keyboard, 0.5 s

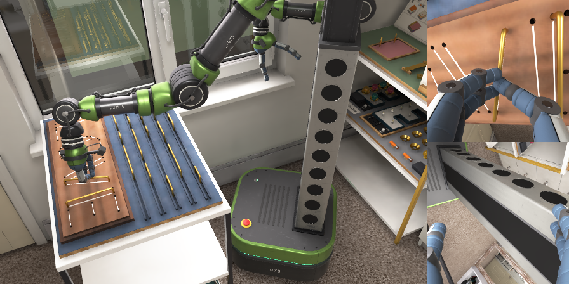R 221 844 1371, 56 71 -42, 79 -62 1, 126, tips 0 -75 146, 12 74 147, -12 74 147. L -440 903 879, -2 98 21, 6 21 -98, 0, tips 0 3 143, 12 -4 145, -12 -4 145. Base. Camera 1754, -3 67 75, 100 5 0

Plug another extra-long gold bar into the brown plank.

R> d1 w1 L> d2 f5 w1 thumb 0 7 5 index 0 -6 4 middle 0 -6 4
